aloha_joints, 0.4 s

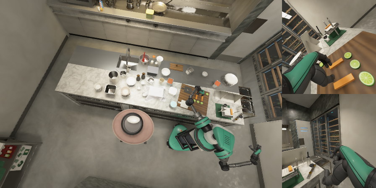R joints -3 40 38 122 82 -58 21, 455 -351 323, 51 66 -55, 84 -25 48, 27, tips 17 18 107, 16 76 108, 6 44 74, -10 40 66, -22 39 60. L joints 25 87 -33 69 138 -67 -82, 424 542 119, 12 -13 -98, -66 73 -18, 30, tips 15 -25 124, 24 -69 125, 6 -69 125, -10 -40 66, -21 -39 59. Torso joints 372. Base. Camera -886 436 1925, 22 30 -93, 88 -48 5
[0.429, 1.519, -0.569, 1.196, 2.415, -1.174, -1.435, 0.31, 0.015, -0.025, 0.124, 0.024, -0.069, 0.125, 0.006, -0.069, 0.125, -0.010, -0.040, 0.066, -0.021, -0.039, 0.059, -0.047, 0.706, 0.665, 2.121, 1.434, -1.009, 0.363, 0.28, 0.017, 0.018, 0.107, 0.016, 0.076, 0.108, 0.006, 0.044, 0.074, -0.010, 0.040, 0.066, -0.022, 0.039, 0.060, 0.372, 0.000, 0.000, 0.000]

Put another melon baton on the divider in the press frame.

[0.432, 1.516, -0.568, 1.201, 2.407, -1.172, -1.427, 0.31, 0.015, -0.024, 0.124, 0.024, -0.069, 0.125, 0.006, -0.069, 0.125, -0.010, -0.040, 0.066, -0.021, -0.039, 0.059, -0.044, 0.707, 0.662, 2.111, 1.437, -1.008, 0.356, 0.28, 0.017, 0.017, 0.106, 0.016, 0.076, 0.108, 0.006, 0.044, 0.073, -0.010, 0.040, 0.066, -0.021, 0.039, 0.060, 0.372, -0.014, 0.019, -0.002]
